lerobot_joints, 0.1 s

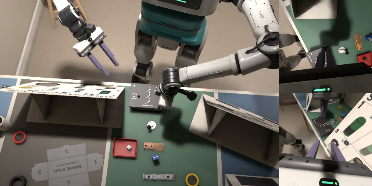R joints 69 85 -81 132 -78 42 -32, 378 -178 125, 26 65 -72, 93 -38 0, 50. L joints 110 19 -123 99 -74 62 163, 442 82 61, 0 0 -100, 100 4 0, 8. Torso joints 393. Base. Camera 785 84 1023, -35 -12 -93, -31 95 0
{"right_j1.pos": 68.8, "right_j2.pos": 85.2, "right_j3.pos": -80.7, "right_j4.pos": 131.7, "right_j5.pos": -77.5, "right_j6.pos": 42.2, "right_j7.pos": -31.7, "right_grip.pos": 39, "left_j1.pos": 109.5, "left_j2.pos": 19.1, "left_j3.pos": -123.4, "left_j4.pos": 99.2, "left_j5.pos": -74.0, "left_j6.pos": 61.9, "left_j7.pos": 162.6, "left_grip.pos": 6, "t1.pos": 392.8, "forward.pos": 0.0, "left.pos": 0.0, "turn_left.pos": 0.0}

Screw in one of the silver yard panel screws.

{"right_j1.pos": 68.8, "right_j2.pos": 85.3, "right_j3.pos": -80.7, "right_j4.pos": 131.7, "right_j5.pos": -77.5, "right_j6.pos": 42.2, "right_j7.pos": -31.7, "right_grip.pos": 39, "left_j1.pos": 109.1, "left_j2.pos": 19.4, "left_j3.pos": -122.9, "left_j4.pos": 99.2, "left_j5.pos": -74.4, "left_j6.pos": 62.3, "left_j7.pos": 157.7, "left_grip.pos": 0, "t1.pos": 392.8, "forward.pos": 0.0, "left.pos": 0.0, "turn_left.pos": 0.0}
